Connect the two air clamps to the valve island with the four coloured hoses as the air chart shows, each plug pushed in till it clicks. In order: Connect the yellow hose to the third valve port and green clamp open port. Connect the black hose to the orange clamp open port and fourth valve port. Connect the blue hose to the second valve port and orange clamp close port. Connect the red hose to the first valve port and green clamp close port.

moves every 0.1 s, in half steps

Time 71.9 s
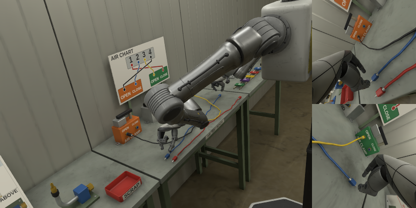C523 R583667665519590539414496551013t515530634i516572636m507547580r489544571e671577641 L483667504474590465584504446014t515471635i516429635m507453580r489457571e493580434

R500536494 L499536496
R500530497 L500530497
R503524497 L502522499
R504516499 L502516499
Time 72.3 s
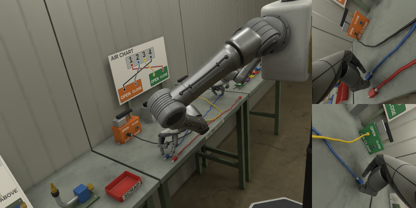C523 R583675664521590539415496553013t515530634i516572636m507547580r489544571e668581640 L483674504474590465585504448014t515471635i516429635m507453580r489457571e495584435

R502506499
L502502499
hold
hold
Ri500497500 Lt500497500
